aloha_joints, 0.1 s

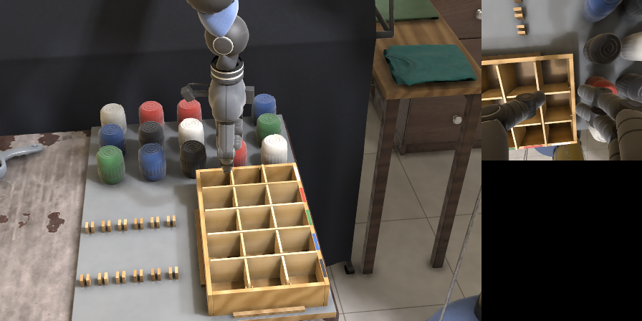R joints 83 85 -120 116 -59 -17 -98, 429 -607 136, -3 -3 -100, -83 -56 5, 46, tips 0 -36 177, 15 33 178, -15 32 178. Torso joints 905. Camera 1306 68 972, -64 -47 -61, -59 81 -1
[1.447, 1.490, -2.093, 2.021, -1.025, -0.296, -1.707, 0.30, 0.000, -0.036, 0.177, 0.015, 0.033, 0.178, -0.015, 0.032, 0.178, 0.905]

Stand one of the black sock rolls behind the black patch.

[1.428, 1.544, -2.064, 1.937, -1.006, -0.237, -1.658, 0.37, 0.000, -0.041, 0.177, 0.015, 0.039, 0.178, -0.015, 0.038, 0.178, 0.905]
